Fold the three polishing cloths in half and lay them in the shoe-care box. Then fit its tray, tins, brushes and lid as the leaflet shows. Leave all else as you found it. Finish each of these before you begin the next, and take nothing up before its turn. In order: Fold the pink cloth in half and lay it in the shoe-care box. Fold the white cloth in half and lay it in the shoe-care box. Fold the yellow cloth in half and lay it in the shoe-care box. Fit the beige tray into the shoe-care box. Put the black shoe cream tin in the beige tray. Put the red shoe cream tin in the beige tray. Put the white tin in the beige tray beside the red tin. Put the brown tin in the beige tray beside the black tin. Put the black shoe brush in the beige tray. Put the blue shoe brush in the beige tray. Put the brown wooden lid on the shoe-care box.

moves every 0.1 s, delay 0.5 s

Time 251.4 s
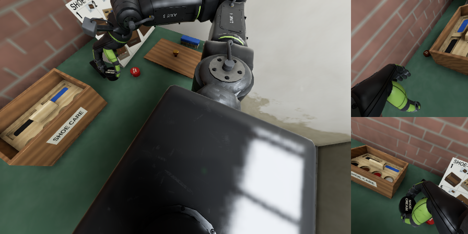C566 R435585336485594470410500544044t515516624i524575626m506576626r490543556l478542551e536548364 L327578232500600500562500421075t515498625i521408625m504408625r487408622l473408608e396543162 E437566

R465497465499487500500
R464495465499487501500
R465497465500487501500
R465497465500487501500
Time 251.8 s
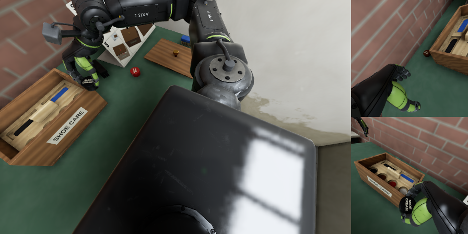C566 R419583321492594468403500526044t515516624i524575626m506576626r490543556l478542551e514547366 L327579232500600500562500421075t515498625i521408625m504408625r487408622l473408608e396543162 E437566

R465497464500487500500
R466498464500488500500
R467501464500489501500
R468504465500489501500
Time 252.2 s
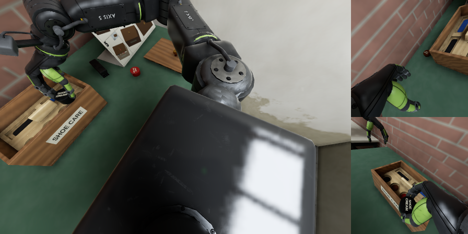C566 R403581306499594466400501506044t515516624i524575626m506576626r490543556l478542551e493546361 L327578232500600500562500421075t515498625i521408625m504408625r487408622l473408608e396543162 E437566

R470505467500491501500
R474505471500493501500t502518496
R481504478500494501500
R488502485500496501500
